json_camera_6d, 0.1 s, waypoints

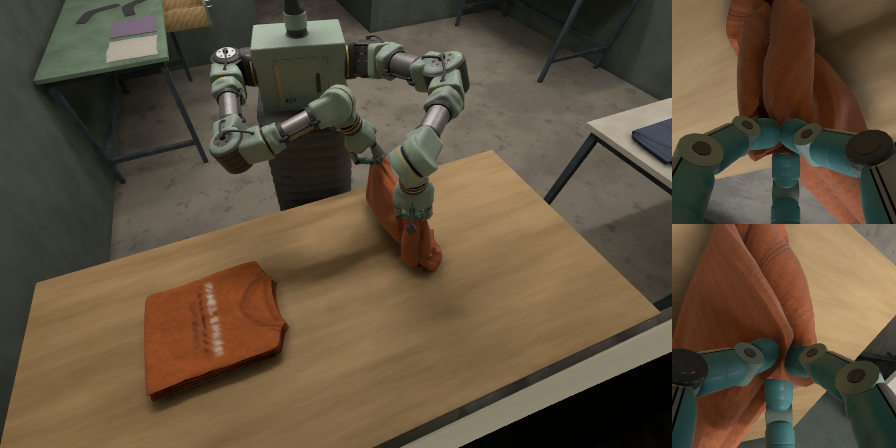R 116 -195 960, 48 38 79, 80 -56 -22, 4, tips 0 -12 145, 2 4 146, -13 3 143. L 198 -26 828, 21 40 89, -91 42 3, 3, tips 0 5 145, 6 -7 147, -12 -6 143. Base. Camera 893, -2 -61 -79
{"right": {"position": [0.116, -0.195, 0.960], "rotation": [-0.359, -0.735, 0.575, 0.798, -0.561, -0.220], "gripper": 0.004, "thumb": [0.000, -0.012, 0.145], "index": [0.002, 0.004, 0.146], "middle": [-0.013, 0.003, 0.143]}, "left": {"position": [0.198, -0.026, 0.828], "rotation": [0.360, 0.816, -0.452, -0.908, 0.417, 0.030], "gripper": 0.003, "thumb": [0.000, 0.005, 0.145], "index": [0.006, -0.007, 0.147], "middle": [-0.012, -0.006, 0.143]}, "base": [0.000, 0.000, 0.000]}

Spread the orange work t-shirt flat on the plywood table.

{"right": {"position": [0.103, -0.179, 0.969], "rotation": [-0.359, -0.736, 0.574, 0.800, -0.559, -0.218], "gripper": 0.026, "thumb": [0.000, 0.013, 0.128], "index": [-0.029, -0.017, 0.113], "middle": [0.015, -0.009, 0.121]}, "left": {"position": [0.185, -0.010, 0.836], "rotation": [0.360, 0.804, -0.473, -0.907, 0.421, 0.026], "gripper": 0.029, "thumb": [0.000, -0.019, 0.126], "index": [-0.027, 0.016, 0.113], "middle": [0.014, 0.008, 0.122]}, "base": [0.000, 0.001, 0.000]}
